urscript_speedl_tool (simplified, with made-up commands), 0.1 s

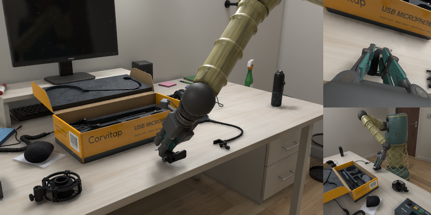R 11 428 936, -37 77 52, 82 0 58, 21. Camera 496, 0 32 95, 100 0 0

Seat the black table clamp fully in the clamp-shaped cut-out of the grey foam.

speedl(in_tool([0.127, 0.003, -0.159, 0.00, 0.00, 0.00]), a=5)
rq_move(254)
